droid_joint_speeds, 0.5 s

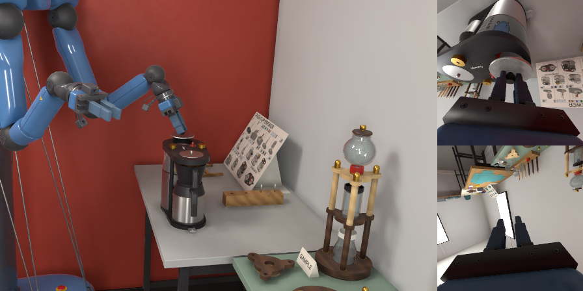R joints 30 -1 138 0 -59 0, 509 -464 468, 85 -49 -21, 50 87 0, 23. L joints -16 17 109 -5 -97 7, 596 85 301, 50 -5 -87, 12 99 1, 20. Torso joints 767. Base. Camera 937 -1744 781, -10 96 -28, 99 13 7

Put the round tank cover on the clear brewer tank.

[0.00, 0.00, -0.01, 0.00, 0.00, 0.00, 0.75, -0.02, 0.02, -0.05, 0.00, 0.04, 0.01, 1.00, 0.000, 0.000, 0.000, 0.000]
